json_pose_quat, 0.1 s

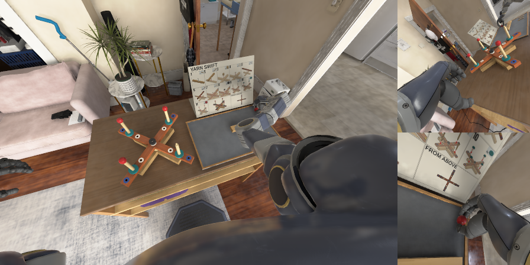R 566 -587 27, 9 -2 -100, 96 -28 10, 22, tips 15 28 124, 24 65 125, 6 64 126, -10 41 66, -22 39 60. L 382 472 245, 26 -31 -91, -58 70 -41, 56, tips 15 -11 125, 21 -82 126, 4 -82 125, -13 -83 122, -27 -84 109. Base. Head -19 56. Camera 101 -22 670, 53 -18 -83, -32 -95 0
{"right": {"position": [0.566, -0.587, 0.027], "rotation": [0.037, 0.799, 0.599, 0.030], "gripper": 0.022, "thumb": [0.015, 0.028, 0.124], "index": [0.024, 0.065, 0.125], "middle": [0.006, 0.064, 0.126], "ring": [-0.010, 0.041, 0.066], "little": [-0.022, 0.039, 0.060]}, "left": {"position": [0.382, 0.472, 0.245], "rotation": [0.073, -0.332, 0.920, -0.197], "gripper": 0.056, "thumb": [0.015, -0.011, 0.125], "index": [0.021, -0.082, 0.126], "middle": [0.004, -0.082, 0.125], "ring": [-0.013, -0.083, 0.122], "little": [-0.027, -0.084, 0.109]}, "base": [0.000, 0.000, 0.000], "head": [-0.329, 0.976]}

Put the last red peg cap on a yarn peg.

{"right": {"gripper": 0.021, "thumb": [0.015, 0.027, 0.124], "index": [0.024, 0.061, 0.125], "middle": [0.007, 0.065, 0.126], "little": [-0.021, 0.039, 0.060]}, "left": {"index": [0.021, -0.083, 0.126]}, "head": [-0.327, 0.975]}
